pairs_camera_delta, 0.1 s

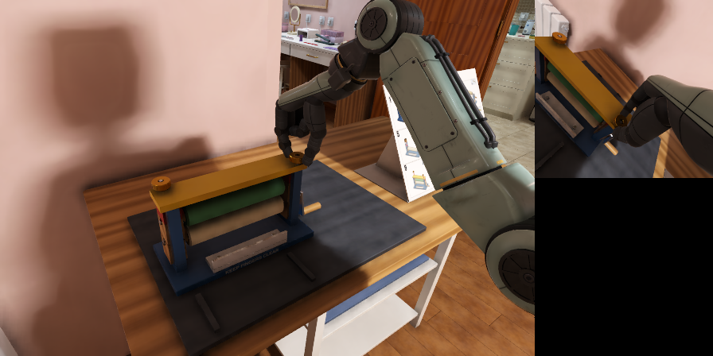R 58 -48 628, -3 86 51, -74 -36 57, 13, tips 20 33 150, 21 77 150, 8 54 83, -13 51 75. Base. Camera 474, 2 -86 -51

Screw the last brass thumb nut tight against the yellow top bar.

position x=-1 y=+0 z=-1 rotation rx=+0.0 ry=+0.1 rz=+0.0 grip=+4 thumb thumb_x=+2 thumb_y=-3 thumb_z=-1 index index_x=-1 index_y=+5 index_z=+0 middle middle_x=+0 middle_y=+0 middle_z=+0 ring ring_x=+0 ring_y=+0 ring_z=+0 | base forward=+0 left=+0 turn_left=+0.0
